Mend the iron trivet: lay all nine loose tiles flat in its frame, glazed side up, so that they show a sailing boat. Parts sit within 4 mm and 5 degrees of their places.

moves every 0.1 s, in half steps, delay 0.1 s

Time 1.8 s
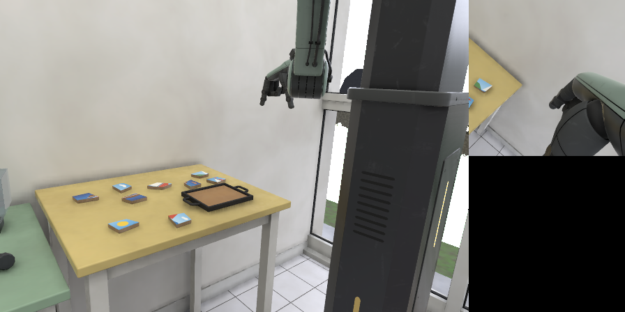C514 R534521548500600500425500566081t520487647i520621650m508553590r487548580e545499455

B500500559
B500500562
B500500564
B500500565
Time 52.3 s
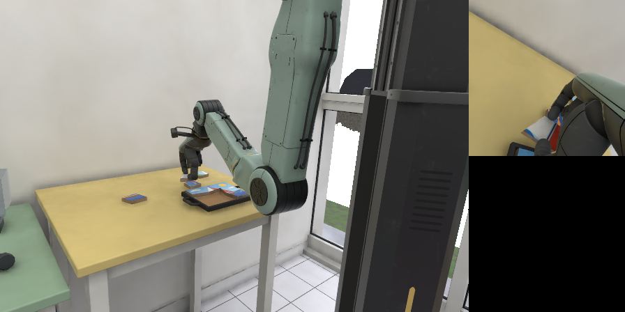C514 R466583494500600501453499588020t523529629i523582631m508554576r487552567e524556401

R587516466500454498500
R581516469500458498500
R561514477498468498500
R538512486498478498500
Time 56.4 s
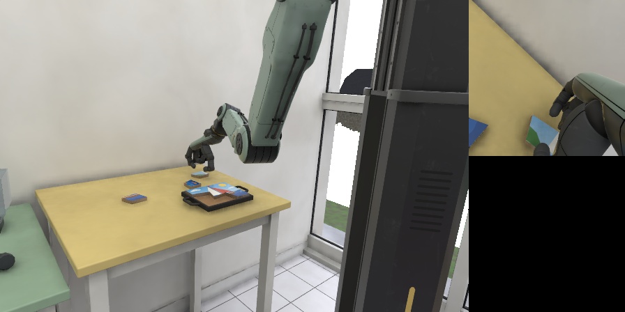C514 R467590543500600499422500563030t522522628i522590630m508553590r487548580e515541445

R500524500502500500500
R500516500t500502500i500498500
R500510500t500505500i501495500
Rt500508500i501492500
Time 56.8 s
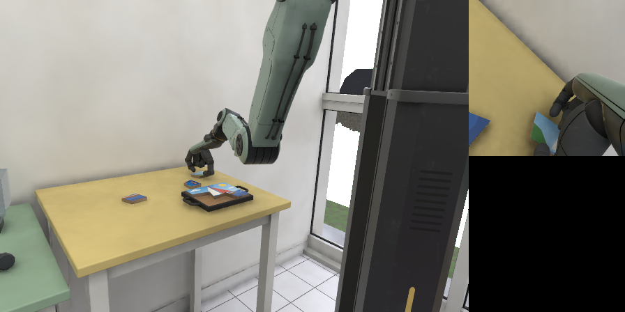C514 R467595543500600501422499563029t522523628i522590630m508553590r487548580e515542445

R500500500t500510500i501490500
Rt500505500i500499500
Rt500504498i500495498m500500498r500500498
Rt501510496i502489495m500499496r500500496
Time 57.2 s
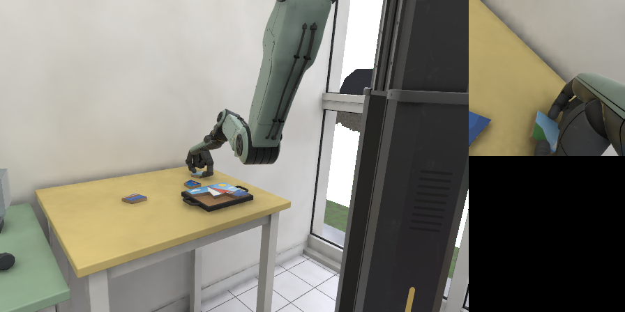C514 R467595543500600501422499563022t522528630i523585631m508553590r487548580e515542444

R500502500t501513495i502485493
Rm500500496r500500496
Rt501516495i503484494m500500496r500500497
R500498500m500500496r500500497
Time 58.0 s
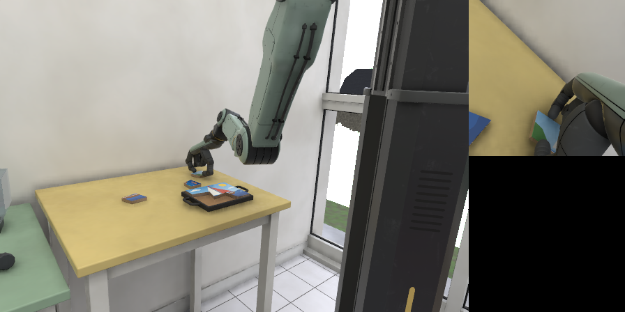C514 R467594543500600501422499563022t522528629i523584631m508552580r487549571e515542444

R504454469500506500500
R506456442500508500500
R512466418498512500500m500501498r500502499
R514480401498516500500
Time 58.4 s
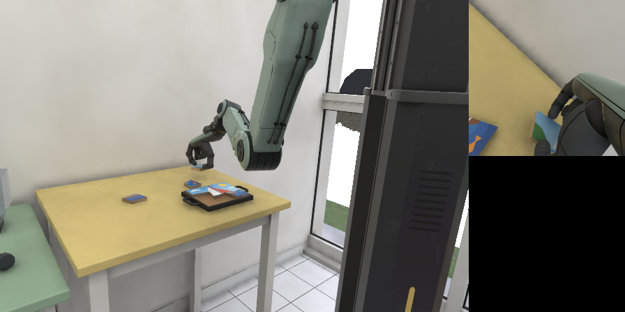C514 R468585536500600501425499566022t522527629i523584631m508553577r487550568e516546438

R515490393498516498500
R515500387498516498500
R515504387498518500500
R517508386498518500500
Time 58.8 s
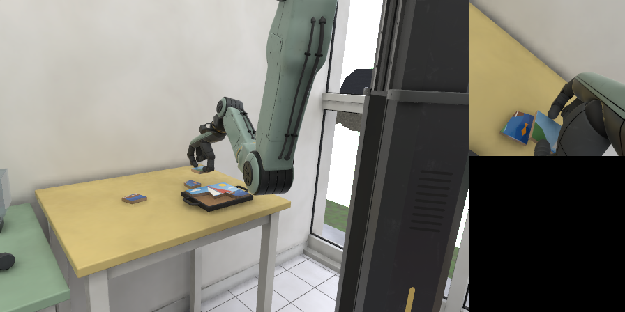C514 R471582513500600501434499575022t522527629i523584631m508554575r487552568e521553416

R515510387498516498500
R516516390498516498500
R516518399498516500500
R510516422498512500500
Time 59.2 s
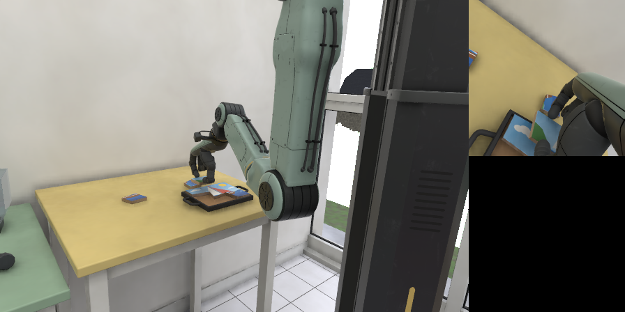C514 R475584489500600501445499583022t522527629i523584631m508554575r487552568e529556392

R506510450498506498500
R503506477498502498500
hold
R500500500498500500500
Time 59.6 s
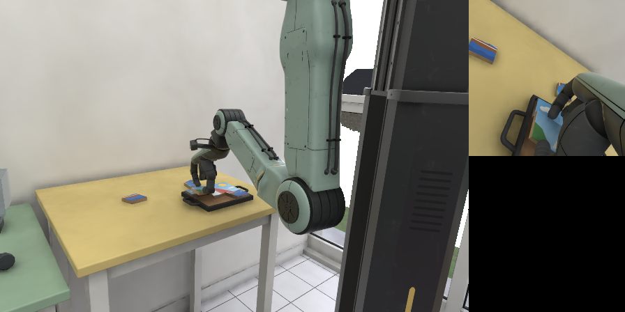C514 R477587477500600501450500587022t522527629i523584631m508554575r487552568e536555381

hold
R500500500
R500510500
R498522500500502500500
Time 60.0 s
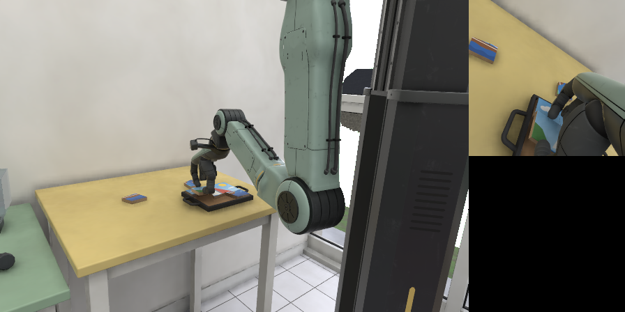C514 R477587476500600500450500587022t522527629i523584631m508554575r487552568e535555381

R500520502
R505508503
R505504503
R501506504
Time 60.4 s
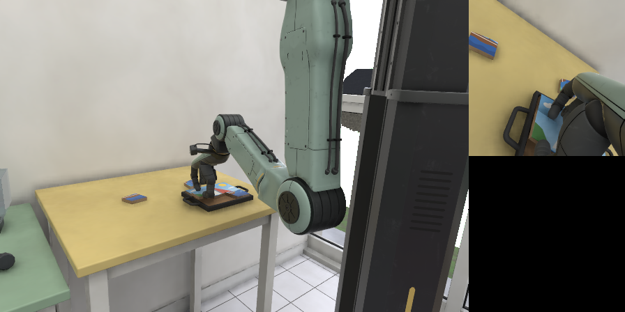C514 R477590477500600500451500587022t522527629i523584631m508554575r487552568e536555380

R499506504
Rt501514495i501487495
R498502502t501506498i501494498
Rt500499500i501500500
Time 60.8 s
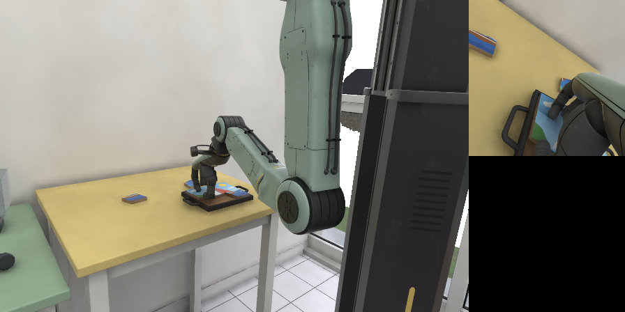C514 R477591478500600500451500587023t522527629i523584631m508554575r487552568e536555380

Ri500501500
Rt500499500i500502500
Rt500498500
Rt500497500i500504501
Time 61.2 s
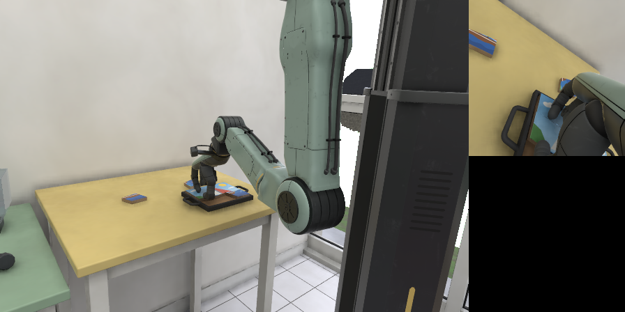C514 R477592478500600500451500587024t522526629i523584630m508554575r487552568e535555380

Rt500498500
R500494500i499503501
R500488500i499503500
R487476499500498500500t499498500i499503500m500499503r500499503
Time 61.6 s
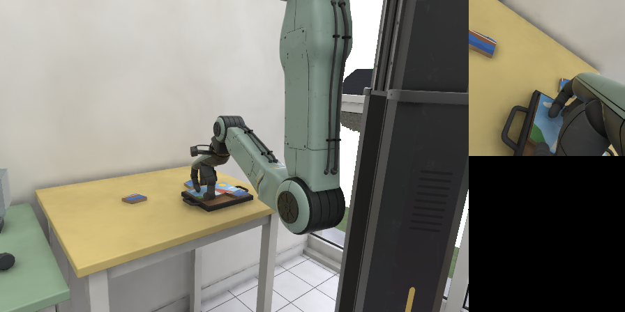C514 R477591478500600500451500587028t522524629i523588631m508554575r487552568e535555381

R473468497500494500500m500499507r500497507
R444466495500488500500i500501500m500501508r500497508
R415472493500482500500m500500507r500498507
R398482492500478500500m500500506r500499505
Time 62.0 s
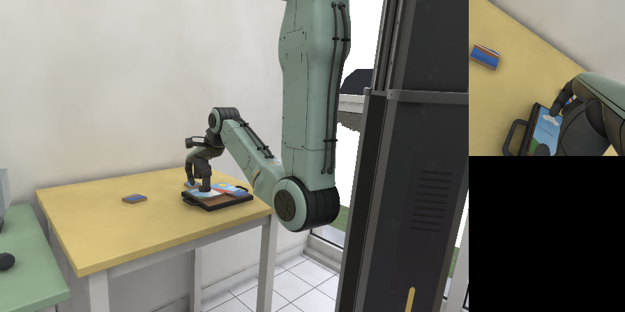C514 R471585477500600500447500585031t521522629i522591631m508553582r487549574e534556385

R392494492498476500500m500499505
R390506492498476502500m500499504r500500502
R390516492500476502500
R394524491500478502500m500500501
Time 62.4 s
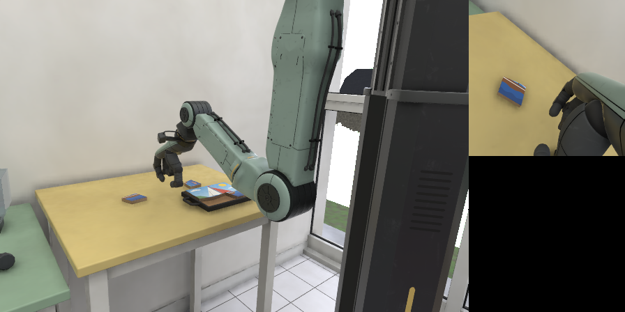C514 R447583476501600500433500574030t521522629i522591631m508553589r487548579e525556397

R400530492500478502500
R425528493498482502500
R452520496498490502500
R477510499501496504500
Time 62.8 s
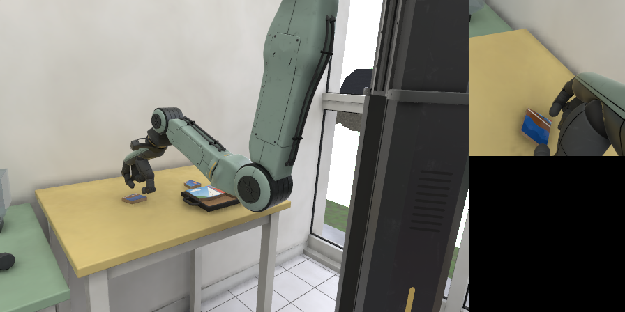C514 R427589474501600500422501563030t521522629i522591631m508552590r487548580e516555405

hold
hold
hold
R500512502500498500500
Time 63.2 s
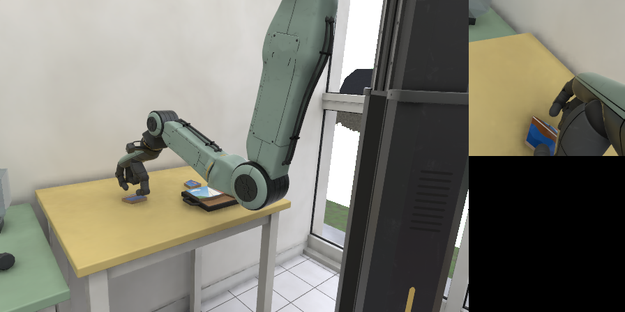C514 R424590473500600500421500561030t521522629i522591631m508552590r487548580e515555405

R501522504
R500522502
R500518500t501502499i500498499
R500510500t501505499i500494499
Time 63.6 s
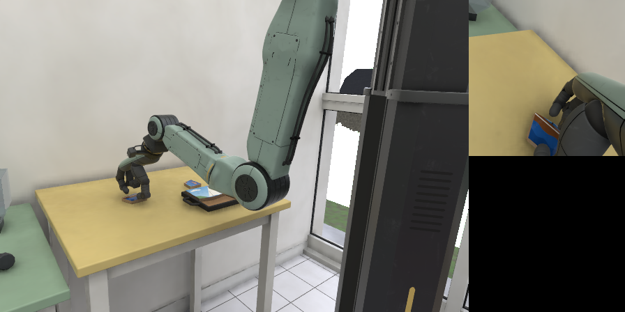C514 R424594474500600500421500561030t521522629i522591631m508552590r487548580e515555405

R500504500t501508499i501491500
R500502500t500510500i501490501
Rt500502499i500498499
Rt501508497i501492496m500500497r500500497
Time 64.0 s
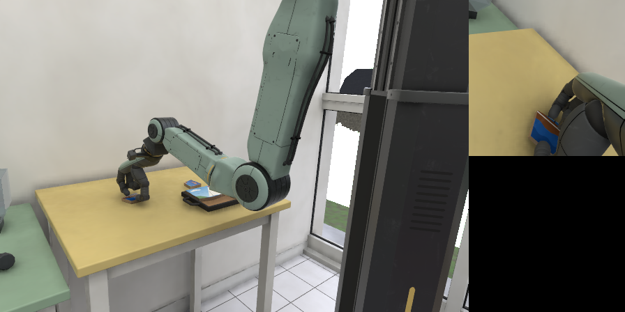C514 R424595474500600500421499561024t522526629i522586632m508552590r487548580e515555405

Rt501514495i502487493m500499496r500500496
Rt501515495i502485493
Rt501517495i503483493m500500496r500500497
Rm500500496r500500497
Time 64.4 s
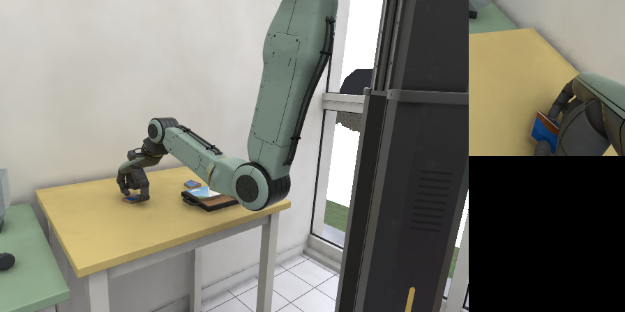C514 R424595474500600500420500561024t522526629i522586631m508552586r487548576e515555405

R500500500m500500496r500500497
R500496500m500500496r500501497
R500488500m500500496r500501497
R502476500
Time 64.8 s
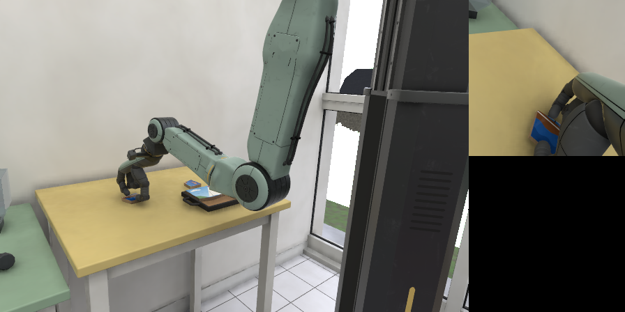C514 R424595474500600500421500561024t522526629i522586631m508552581r487549572e515555405

R516462501500502500500m500501497r500501497
R535454501
R566456503500502500500
R595466503498504498500m500501499r499502499
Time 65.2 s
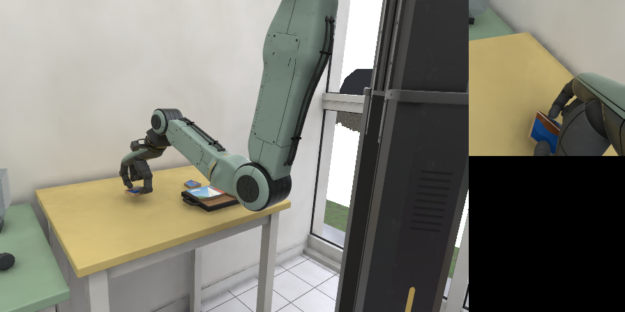C514 R428587474499600500421499561025t522526629i522586631m508553577r487550569e516555405

R611478504498504498500
R619490504500504498500
R621500504500506498500
R619504504500506498500
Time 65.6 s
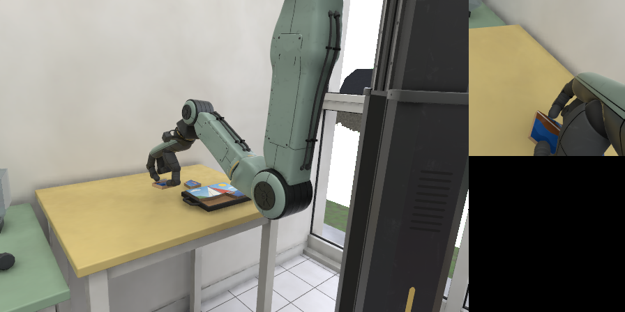C514 R451582475499600500423500564025t522526629i522586631m508554576r486552568e527556396

R615508505500504498500
R611512504500504498500
R609514504499504496500
R603516503499504496500
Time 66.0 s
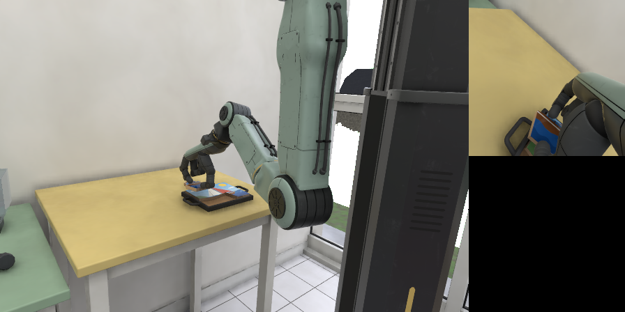C514 R476583476499600500425499566025t522526629i522586631m508554576r486552568e532556384

R582514503500504498500
R556512503
R531508502
hold
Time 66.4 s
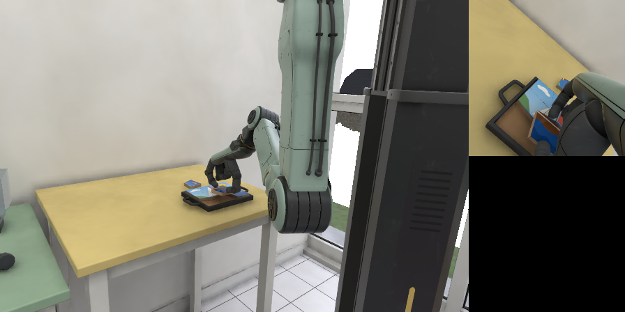C514 R494586476499600500427499568025t522526629i522586631m508554576r486552568e530555378

R502500500500502498500
hold
hold
R500510502
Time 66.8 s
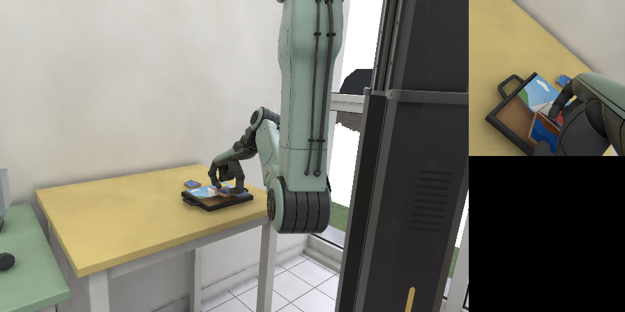C514 R495587476500600500427500569025t522526629i522586631m508554576r486552568e530555378

R500522502502500498500
R498520502
R497510505
R499504504
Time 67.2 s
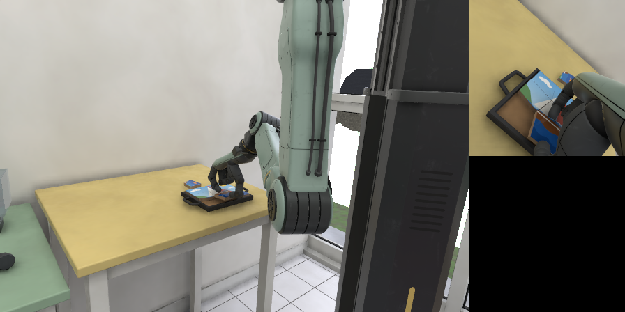C514 R495590477501600500427501569025t522526629i522586631m508554576r486552568e530555377

R501506504
R503506504
Rt501515495i502485494
R500502502t500507498i501493498
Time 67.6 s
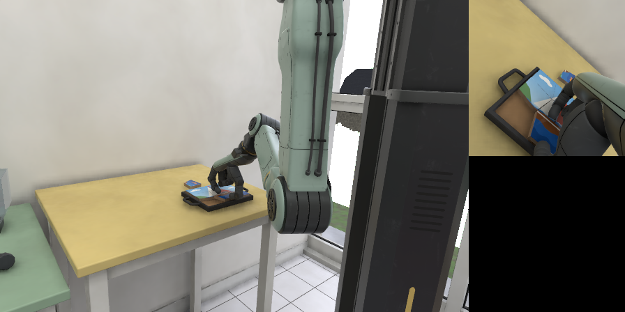C514 R495591478501600500427501569025t522526629i522586631m508554576r486552568e530555378

Rt500499500i500500501
Ri500501500
hold
Rt500499500i500502500
